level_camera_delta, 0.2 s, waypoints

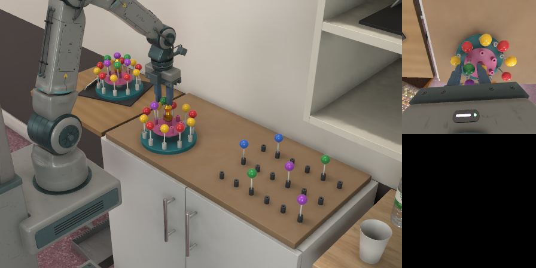R -110 831 1527, 1 100 4, 79 2 -61, 36. Base. Camera 976, 1 53 85, 100 -1 0

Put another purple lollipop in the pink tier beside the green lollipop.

R500498500500500500505
